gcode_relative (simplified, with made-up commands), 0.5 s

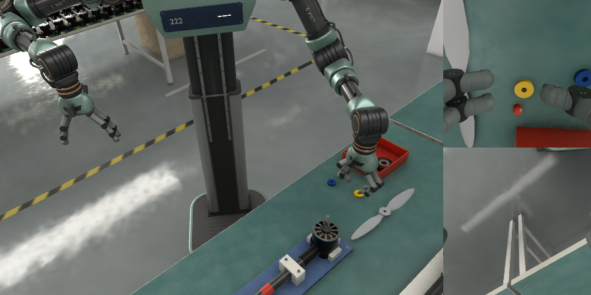R 321 -352 294, 0 0 -100, 0 100 0, 126, tips 0 -75 146, 12 74 147, -12 74 147. L 413 400 84, 0 0 -100, -83 -56 0, 37, tips 0 28 130, 12 -26 130, -12 -26 131. Base. Camera 1121 47 868, -77 -3 -64, 4 99 -10

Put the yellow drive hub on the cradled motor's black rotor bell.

T1 G91 G1 X-0.4 Y0.1 Z0.3
T2 G91 G1 X-34.6 Y29.9 Z-50.1
